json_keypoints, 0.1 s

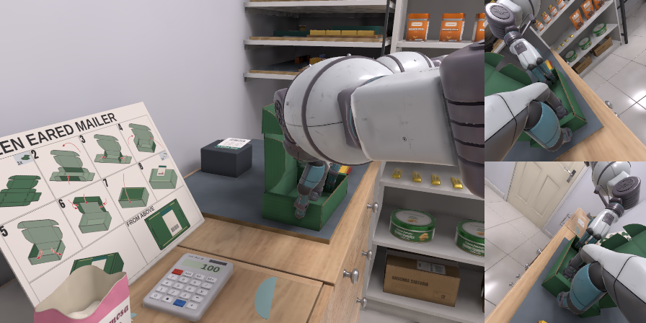R 677 -121 53, 15 0 -99, -2 100 0, 21, tips 21 38 153, 30 79 155, 6 79 154. L 684 84 55, 15 12 -98, 0 99 12, 8, tips 21 -45 151, 30 -72 153, 6 -74 153. Base. Camera 466 859 422, 40 -86 -31, -90 -43 1
{"right": {"points": [658.6, -120.7, 171.7, 677.4, -141.2, 53.2, 676.6, -100.4, 53.0], "thumb": [21.3, 37.6, 153.1], "index": [30.0, 78.7, 155.0], "middle": [5.9, 78.8, 154.3]}, "left": {"points": [666.6, 69.1, 172.3, 684.2, 97.4, 56.2, 684.3, 69.7, 52.8], "thumb": [20.8, -44.5, 151.3], "index": [29.6, -72.0, 153.3], "middle": [6.0, -73.6, 152.5]}, "base": [0.0, 0.0, 0.000]}

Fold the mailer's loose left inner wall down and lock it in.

{"right": {"points": [659.8, -120.0, 171.5, 678.4, -138.9, 53.0, 677.7, -101.3, 52.9], "thumb": [22.1, 40.4, 152.8], "index": [30.1, 79.4, 155.0], "middle": [5.9, 79.0, 154.7]}, "left": {"points": [666.8, 71.8, 160.8, 683.7, 96.7, 44.2, 683.8, 76.8, 41.7], "thumb": [22.8, -56.0, 148.3], "index": [29.5, -64.4, 151.1], "middle": [6.0, -70.6, 152.5]}, "base": [0.0, -0.1, 0.000]}
